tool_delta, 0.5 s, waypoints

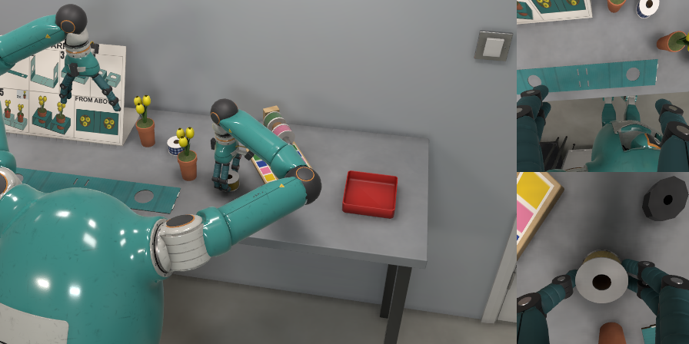R -110 1246 1376, 0 100 0, -41 0 -91, 49, tips 0 -36 145, 12 30 146, -12 32 146. L -457 983 1397, 0 100 0, 95 0 -32, 126, tips 0 75 145, 12 -74 147, -12 -74 147. Base. Camera 1272, -1 66 75, 100 2 0

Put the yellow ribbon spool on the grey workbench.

R500501503500500500496t500501500i500500500m500500500 L500500500 B500500500
